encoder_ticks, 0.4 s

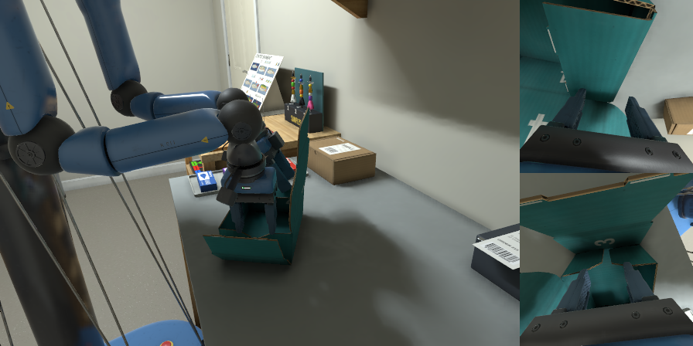R joints -3 -3 101 9 -95 -72, 430 -161 87, 6 16 -98, -97 24 -2, 56. L joints -28 1 95 -8 -64 15, 512 17 103, 52 -14 -84, 25 97 0, 66. Torso joints 816. Base. Camera 436 -778 449, 1 93 -38, 100 -4 -6
2015,2018,3197,2154,971,1225,56,1731,2056,3124,1959,1320,2214,66,816,0,0,2048

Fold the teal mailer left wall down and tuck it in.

2020,2027,3172,2158,978,1220,56,1744,2066,3020,1967,1410,2207,52,815,0,0,2048
